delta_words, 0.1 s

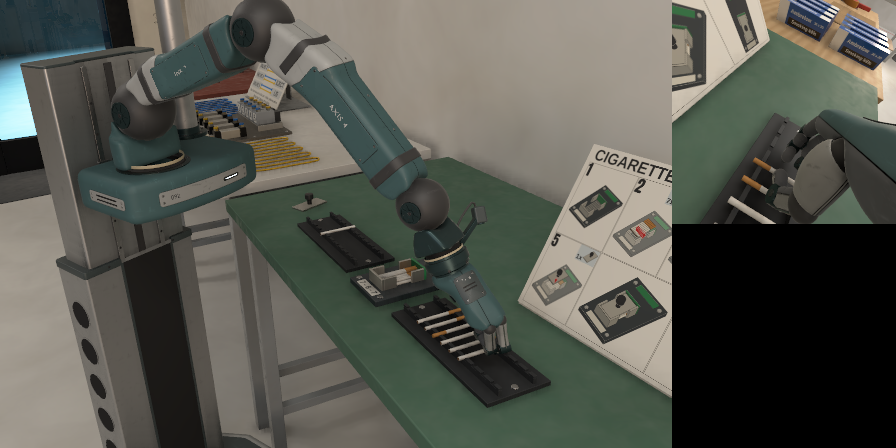R 194 553 838, 17 92 35, 38 27 -88, 4, tips 17 33 107, 18 61 108, 6 44 74. Base. Camera 590, -2 38 92, 100 6 0

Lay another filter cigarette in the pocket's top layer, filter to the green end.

R down 3 close 1t500499499i499499500m500500500 B500500500
